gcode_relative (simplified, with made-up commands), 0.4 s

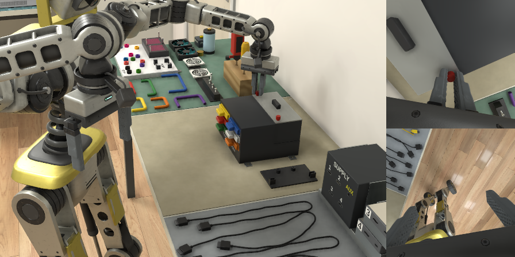R 289 -350 413, 0 0 -100, -29 -96 0, 110. L 406 502 147, 0 0 -100, -99 12 0, 12. Base. Camera 691 -1079 931, -26 82 -50, 95 31 1

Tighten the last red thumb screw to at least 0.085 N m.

T2 G91 G1 X0.0 Y0.0 Z0.0 A0.0 B0.0 C-51.5 S6.3
